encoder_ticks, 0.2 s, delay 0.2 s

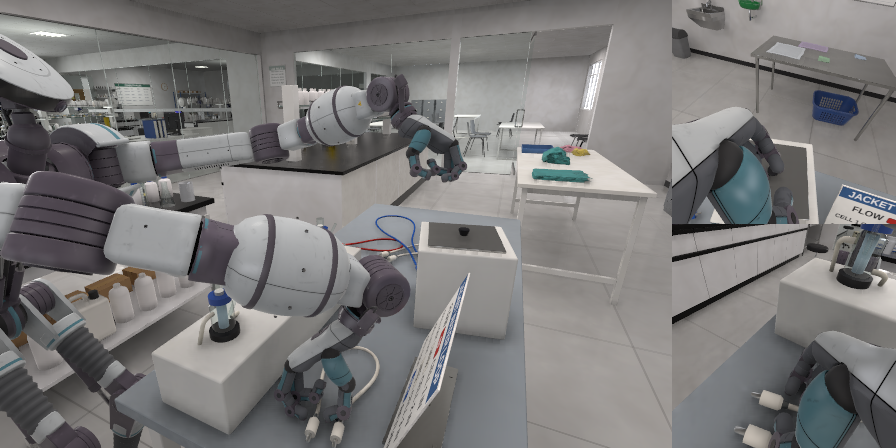R joints 125 8 -125 50 -61 103 42, 831 -142 852, 14 -36 -92, -99 -3 -14, 14, tips 24 34 133, 26 82 135, 8 54 93. L joints 124 39 -72 64 -96 68 -122, 995 244 1184, 6 -59 -80, -93 -33 18, 10, tips 24 -37 133, 26 -80 135, 8 -54 93. Torso joints 396. Base. Camera 993 -561 1360, -26 91 -33, 96 27 -2
3470,2141,627,2619,1350,3219,2524,14,24,34,133,26,82,135,8,54,93,3455,2496,1227,2776,953,2817,663,10,24,-37,133,26,-80,135,8,-54,93,396,0,0,2048

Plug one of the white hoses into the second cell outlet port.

3471,2152,625,2625,1345,3215,2518,15,24,34,133,25,83,136,8,55,93,3455,2495,1227,2774,953,2817,663,10,24,-37,134,26,-79,136,8,-54,93,396,0,0,2048
